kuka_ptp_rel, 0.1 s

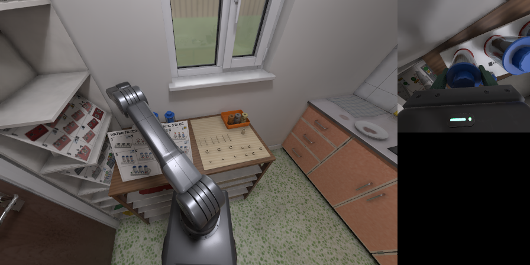R joints -43 74 26 0 80 53, 654 458 143, 0 0 -100, -17 -98 0, 71. Torso joints 535. Base. Camera -86 4 777, 69 2 -72, 2 -100 0

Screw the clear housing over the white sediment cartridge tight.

PTP_REL {A1 0.03, A2 -0.02, A3 0.07, A4 0.05, A5 -0.06, A6 11.47}
GRIP(60.8)
